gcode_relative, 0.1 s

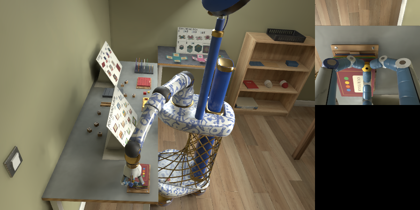R 248 606 41, 0 0 -100, 94 -34 0, 14, tips 0 -16 132, 13 7 131, -14 7 132. Base. Camera 67 1292 1060, 10 -80 -59, -98 -17 7

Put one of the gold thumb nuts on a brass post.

G91 G1 X0.0 Y0.0 Z0.0 A0.0 B0.0 C-5.0 S0.0
